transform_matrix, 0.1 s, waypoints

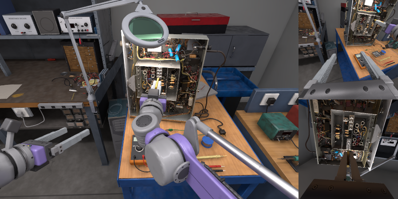R 556 -46 1240, 99 -17 1, 17 99 0, 7. L 379 222 1176, 85 -37 -37, -31 -93 21, 80. Camera 47 -2 1533, 81 -2 -58, -3 -100 0
right matrix: 0.007 0.171 0.985 0.556 0.001 0.985 -0.171 -0.046 -1.000 0.002 0.006 1.240; gripper: 0.007
left matrix: 0.421 -0.308 0.853 0.379 0.069 -0.927 -0.369 0.222 0.904 0.215 -0.369 1.176; gripper: 0.080

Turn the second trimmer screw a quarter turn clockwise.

right matrix: 0.000 0.170 0.985 0.558 0.008 0.985 -0.170 -0.046 -1.000 0.008 -0.001 1.239; gripper: 0.000
